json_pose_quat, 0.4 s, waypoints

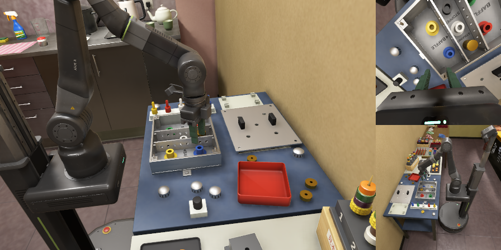R 470 -65 119, 0 1 -100, 52 85 1, 41. Base. Camera 438 -750 608, 0 84 -54, 99 -7 -10
{"arm": {"position": [0.470, -0.065, 0.119], "rotation": [0.001, 0.271, 0.962, 0.003], "gripper": 0.041}, "base": [0.000, 0.000, 0.000]}

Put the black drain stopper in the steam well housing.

{"arm": {"position": [0.449, -0.213, 0.116], "rotation": [-0.002, 0.065, 0.998, 0.001]}}
